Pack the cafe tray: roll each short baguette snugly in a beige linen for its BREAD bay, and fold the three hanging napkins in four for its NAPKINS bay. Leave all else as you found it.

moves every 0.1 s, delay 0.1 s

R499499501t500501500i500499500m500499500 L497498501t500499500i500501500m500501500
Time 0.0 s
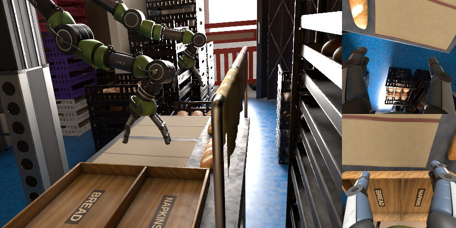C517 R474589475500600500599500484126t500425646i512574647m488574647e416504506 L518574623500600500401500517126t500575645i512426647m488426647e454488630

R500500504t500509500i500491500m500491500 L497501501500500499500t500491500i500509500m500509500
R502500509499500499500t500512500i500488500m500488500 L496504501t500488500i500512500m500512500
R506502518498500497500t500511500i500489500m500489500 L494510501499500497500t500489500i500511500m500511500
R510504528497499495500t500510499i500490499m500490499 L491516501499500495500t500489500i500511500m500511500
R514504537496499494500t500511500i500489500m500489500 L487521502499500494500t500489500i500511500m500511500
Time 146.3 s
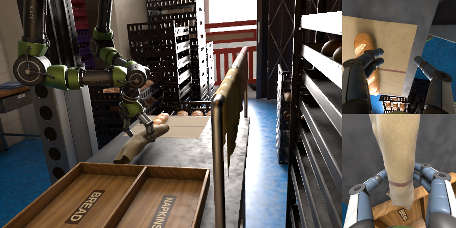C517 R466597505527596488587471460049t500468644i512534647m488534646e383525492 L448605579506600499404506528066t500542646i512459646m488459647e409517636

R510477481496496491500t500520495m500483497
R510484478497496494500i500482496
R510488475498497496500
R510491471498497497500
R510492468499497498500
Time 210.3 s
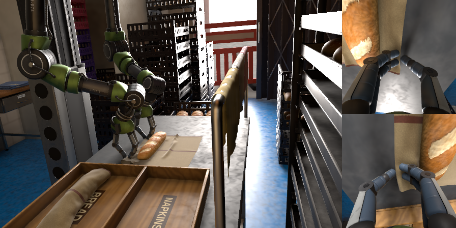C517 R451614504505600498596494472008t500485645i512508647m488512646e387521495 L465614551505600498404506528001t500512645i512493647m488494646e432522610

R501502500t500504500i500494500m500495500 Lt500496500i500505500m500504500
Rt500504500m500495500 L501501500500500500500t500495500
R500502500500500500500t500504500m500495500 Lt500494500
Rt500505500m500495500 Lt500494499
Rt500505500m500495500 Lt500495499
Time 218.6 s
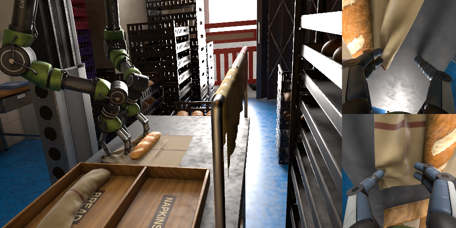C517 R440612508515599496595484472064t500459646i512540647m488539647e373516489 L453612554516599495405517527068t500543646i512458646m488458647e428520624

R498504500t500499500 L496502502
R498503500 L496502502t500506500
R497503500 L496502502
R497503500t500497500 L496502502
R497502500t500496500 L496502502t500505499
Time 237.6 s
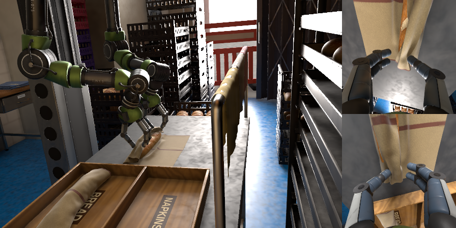C517 R464602500518598495594481472043t500469646i512530647m488527647e387521495 L479602547518598495406519528045t500532646i512471647m488469647e432522610

R511499496 L511499497500500501500
R512499496 L512499497m500498500
R512498497500500501500 L513498496i500499500
R513498496501500501500 L513498495501500501500
R514499496501500502500 L513499496
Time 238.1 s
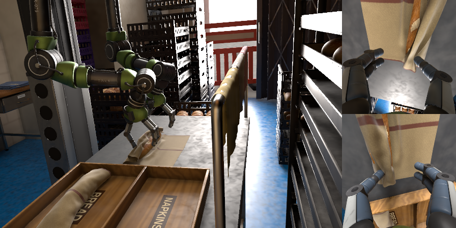C517 R469601499517598495594482472066t500458646i512541647m488541646e392522496 L484601545516599495405517527065t500542645i512460646m488459647e435523606

R514500496 L513500496501500502500
R515500496 L513500496
R515501495500500501500 L514501496500500502500
R515501495500500502500 L514501496
R515502495 L514502496500500501500
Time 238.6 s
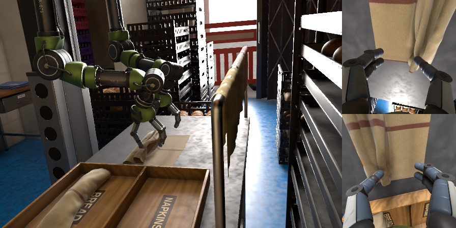C517 R475602497515599496595485472066t500458646i512541647m488541646e400523496 L490601543514599496405514528065t500542645i512459646m488459647e440523601

R515502496500500502500 L513502496501500501500
R514502496 L513503496501500501500
R512503496501500501500 L512503496501500502500
R511503496501500501500 L510504497
R510504497 L509504497
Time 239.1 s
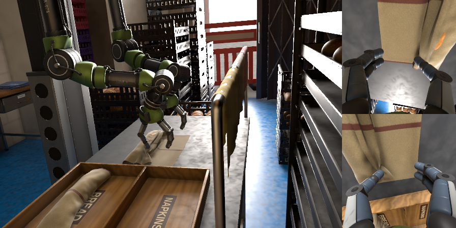C517 R482603495512599496595487472066t500458646i512541647m488541646e408523496 L496603542512599496405512528065t500542645i512459646m488459647e445522596

R509504497500500502500 L507505498500500501500
R507505498 L507504498500500501500
R506505498 L506505499
R506505499500500501500 L506505499501500501500
R505504499501500501500 L505505498
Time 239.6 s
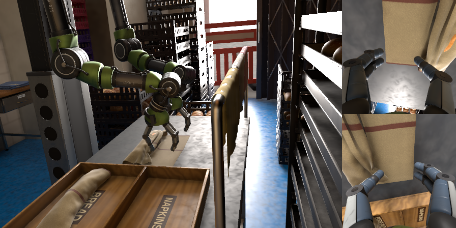C517 R486605494510599497595490472066t500458646i512541647m488541646e414523496 L499605541510599497404510528065t500542645i512459646m488459647e449522592

R504504499 L504504498500500501500
R504504499 L504503499500500501500
R503504499500500501500 L503503499
R503503499 L503503499500500501500
R503502499500500501500 L502503500
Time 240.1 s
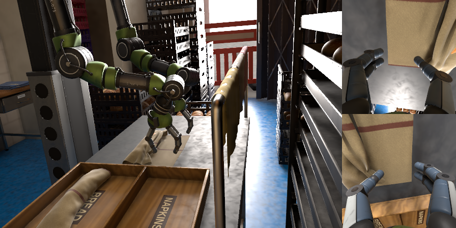C517 R488607493509600498595491472066t500458646i512541647m488541646e418522495 L502607540508600497404509528065t500542645i512459646m488459647e452521590

R502502500 L502502500500500501500
R501502500 L501502500
hold
hold
hold
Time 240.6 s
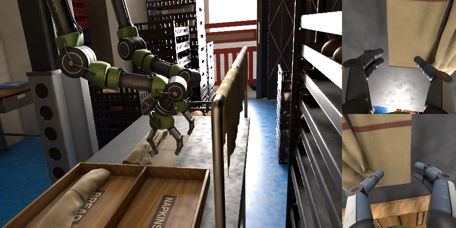C517 R489608493508600498596492472066t500458646i512541647m488541646e420522495 L503608540507600497404507528065t500542645i512459646m488459647e454521589

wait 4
L499499501
hold
hold
hold
R500501501500500501500t500502500i500499500m500499500 L499501500500500501500t500498500i500502500m500502500
R500503500t500505499i500496500m500496500 L499503500t500494500i500504500m500504500
R500506500501500502500t500501500i500499500m500499500 L499506500501500502500t500498500i500501500m500501500
R500507500501500502500t500505500i500496500m500496500 L498507501501500502500t500495500i500504500m500504500
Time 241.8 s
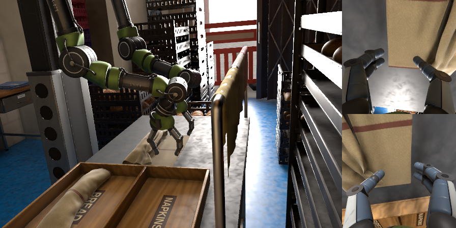C517 R489609493507600498596493472062t500461645i512539647m488539646e421522495 L503609540506600497404506528060t500539645i512461647m488461647e454520588

R500508500501500503500t500499500i500499500m500499500 L498508501501500503500t500501500i500499500m500500499
R499508500501500503500 L498508501501500503500i500499500m500500499
R499508500501500503500t500498500i500501500m500501500 L499508501i500499500m500499500
R500508501 L498508501501500502500
R500507501500500502500 L498507501501500502500t500501500
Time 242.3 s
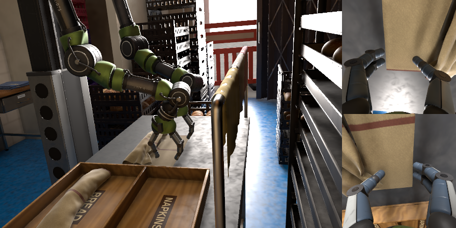C517 R489613493502600499596498472061t500460646i512538647m488538647e425521495 L502612540502600499404502528060t500539645i512462646m488462646e458519586

R500505500 L499505500
R500502500500500501500 L499503500500500501500
R499502500t500501500 L499501501
hold
hold
R498502500t500508500i500491500m500492500 L498501501t500492500i500508500m500508500
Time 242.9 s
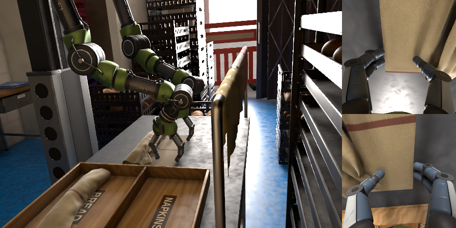C517 R489614493500600500596500472062t500460645i512539647m488538646e428520494 L502614540500600499404500528060t500539645i512462647m488462647e460519584

R497502501t500512500i500488500m500488500 L497501501t500488500i500512500m500512500
R496502501t500512500i500488500m500488500 Lt500488500i500512500m500512500
R496502501t500512500i500488500m500488500 L496501502t500488500i500512500m500512500
R496502501t500502500i500499500m500499500 Lt500498500i500502500m500502500
Rt500504499i500496499m500497499 L496501502t500495499i500504499m500504499
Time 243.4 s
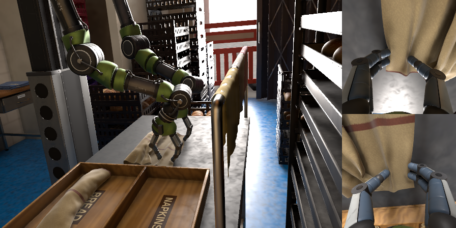C517 R488614493500600500596500472036t500472645i512526647m488525647e428521494 L501614540500600499404500528034t500526645i512475647m488475647e459519585

R497502501t500508498i500494498m500494498 Lt500492498i500506499m500506499
R496502501 L496501501
R496501501 L497500501i500505499m500505499
R496500501t500504500i500497500m500497500 L496500501t500496499i500504499m500505499
R497500501t500503500i500497500m500497500 L496500501t500497499i500504499
